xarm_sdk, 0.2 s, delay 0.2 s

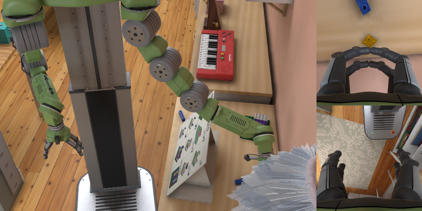R 158 -165 877, 1 0 -100, 0 100 0, 126, tips 18 -74 147, 18 74 147, -18 74 147, -18 -74 147. L 315 696 767, 11 24 -97, -92 39 0, 0, tips 18 9 130, 18 -4 130, -18 -7 130, -18 7 130. Base. Camera 1245 147 2109, -73 6 -68, 10 99 -2
right.set_servo_cartesian([157.6, -165.0, 877.2, -179.7, 0.4, 179.9])
right.set_gripper_position(850)
right.move_thumb(18.4, -73.9, 146.7)
right.move_index(18.4, 73.7, 146.7)
right.move_middle(-18.4, 73.7, 146.7)
right.move_ring(-18.4, -73.7, 146.7)
left.set_servo_cartesian([314.6, 696.2, 766.8, -179.8, 15.1, -113.2])
left.set_gripper_position(0)
left.move_thumb(18.1, 8.6, 130.4)
left.move_index(18.4, -4.5, 130.0)
left.move_middle(-18.4, -6.7, 129.9)
left.move_ring(-18.4, 6.7, 130.0)
base.move(0.0, 0.0, 0.0)

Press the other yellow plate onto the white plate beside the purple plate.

right.set_servo_cartesian([157.5, -165.0, 877.1, -179.7, 0.3, 179.9])
right.move_thumb(18.4, -73.8, 146.7)
right.move_ring(-18.4, -73.6, 146.7)
left.set_servo_cartesian([316.4, 697.0, 764.5, -179.7, 15.1, -113.2])
left.move_thumb(18.1, 7.3, 129.8)
left.move_index(18.4, -1.7, 128.7)
left.move_middle(-18.4, -3.7, 128.9)
left.move_ring(-18.4, 3.7, 129.0)
base.move(-0.1, -0.2, 0.0)
